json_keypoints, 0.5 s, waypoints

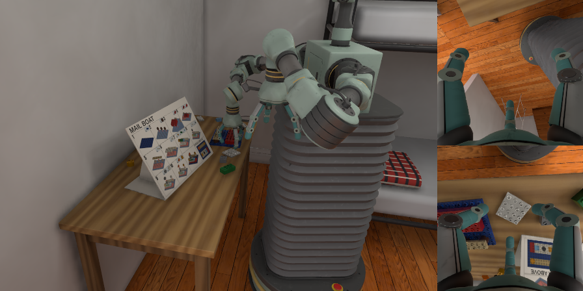R 372 -209 63, -3 -3 -100, 73 68 -5, 83, tips 0 -50 146, 43 25 146, -43 25 147. L 300 286 343, 0 0 -100, 0 -100 0, 142, tips 0 82 147, 71 -41 147, -71 -41 147. Base. Camera 483 1143 714, -3 -90 -44, -100 2 2
{"right": {"points": [376.4, -205.0, 183.1, 334.4, -244.0, 65.6, 410.3, -173.9, 60.8], "thumb": [0.0, -49.7, 146.4], "index": [43.0, 25.1, 146.4], "middle": [-43.1, 24.7, 146.5]}, "left": {"points": [300.1, 286.1, 462.8, 300.0, 205.4, 342.6, 300.2, 367.5, 343.0], "thumb": [0.0, 82.0, 146.6], "index": [71.1, -41.1, 146.5], "middle": [-71.1, -41.0, 146.5]}, "base": [0.0, 0.0, 0.000]}

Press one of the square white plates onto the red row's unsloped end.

{"right": {"points": [376.1, -206.6, 138.4, 334.5, -244.9, 20.5, 410.7, -174.5, 16.5], "index": [43.3, 25.3, 146.4], "middle": [-43.3, 24.9, 146.6]}, "left": {"points": [300.0, 286.1, 462.8, 300.0, 205.3, 342.6, 300.2, 367.4, 343.0]}}
